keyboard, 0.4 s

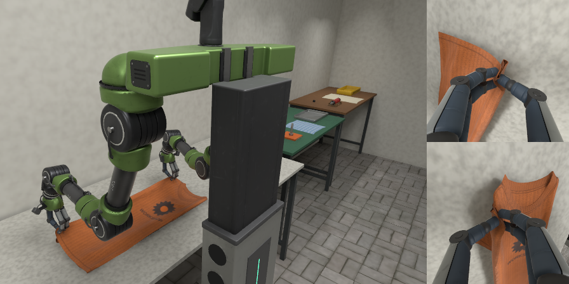R -196 787 1481, 22 96 -17, 77 -28 -58, 0, tips 0 -5 140, 12 9 145, -12 9 144. L -578 786 1016, 22 96 -17, -88 27 39, 0, tips 0 7 141, 12 -7 143, -12 -6 143. Base. Camera 1670, 1 36 93, 100 -3 0

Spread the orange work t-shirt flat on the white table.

R> a18 f17 w15 k1 e1 l2 L> a18 f18 w15 k1 e1 l2
